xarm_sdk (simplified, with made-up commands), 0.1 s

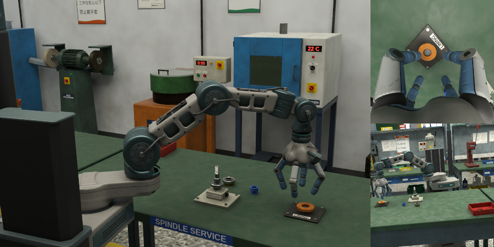R 386 -583 86, 0 1 -100, 10 99 1, 76, tips 0 -48 157, 47 0 157, 0 47 158, -48 0 158. Base. Camera -1013 -762 678, 89 37 -26, 37 -93 -2
arm.set_servo_cartesian([386.4, -583.2, 85.9, 179.5, 0.2, 174.1])
arm.set_gripper_position(404)
arm.move_thumb(0.0, -47.8, 157.4)
arm.move_index(47.4, 0.0, 157.2)
arm.move_middle(0.0, 47.5, 157.5)
arm.move_ring(-47.6, 0.0, 157.8)
base.move(0.0, 0.0, 0.0)

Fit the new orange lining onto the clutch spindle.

arm.set_servo_cartesian([375.6, -603.5, 69.7, 180.0, 0.0, 173.6])
arm.set_gripper_position(408)
arm.move_thumb(0.0, -48.1, 157.3)
arm.move_index(47.5, 0.0, 157.1)
arm.move_middle(0.0, 48.1, 157.4)
arm.move_ring(-47.7, 0.0, 157.8)
